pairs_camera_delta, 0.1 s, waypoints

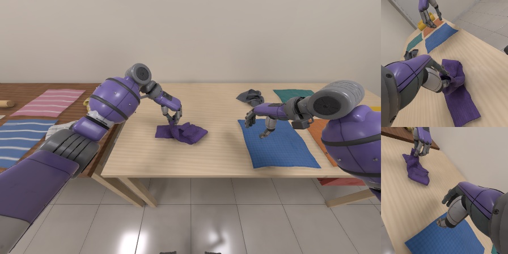R 240 10 471, -1 67 75, -50 -65 57, 44, tips 15 17 124, 21 76 126, 4 76 126, -13 77 122. L -80 -28 567, -4 67 74, -100 -2 -3, 0, tips 19 -48 121, 29 -58 126, 4 -49 122, -13 -50 122. Base. Head 0 48. Camera 1290, 0 -67 -74

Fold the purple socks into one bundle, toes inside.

R: position x=+0 y=+0 z=+0 rotation rx=-0.2 ry=+0.0 rz=-0.2 grip=+1 thumb thumb_x=+0 thumb_y=+1 thumb_z=+0 index index_x=+0 index_y=-1 index_z=+0 middle middle_x=+0 middle_y=-1 middle_z=+0 ring ring_x=+0 ring_y=-1 ring_z=+0 | L: position x=+36 y=-6 z=-8 rotation rx=+0.0 ry=+1.4 rz=-1.9 thumb thumb_x=+0 thumb_y=-21 thumb_z=-11 index index_x=-9 index_y=+21 index_z=-9 middle middle_x=+0 middle_y=+3 middle_z=-1 ring ring_x=+0 ring_y=+0 ring_z=+0 | base forward=+0 left=+0 turn_left=+0.0 | head pan=+0.1 tilt=-0.2
